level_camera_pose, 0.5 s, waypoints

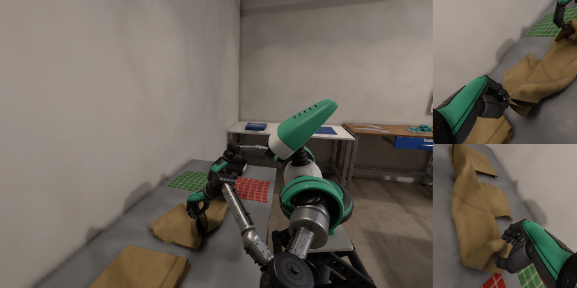R 4 563 1101, 1 100 -1, -92 0 -39, 41, tips 15 19 124, 21 74 125, 4 75 125, -12 75 122, -27 77 109. L -71 509 735, -8 100 5, 79 10 -60, 0, tips 16 -50 121, 22 -61 126, 5 -48 123, -12 -50 122, -27 -52 109. Base. Camera 681, 0 29 96, 100 1 0
R501641525501600499408500461041t500500500i500500500m500500500r500500500l500500500 L482627434492600505579510440000t500500500i500500500m500500500r500500500l500500500 B500500500

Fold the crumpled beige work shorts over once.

R496624528499600499408499461041 Lt503479488i498521492m500503498l500499500 B501500500
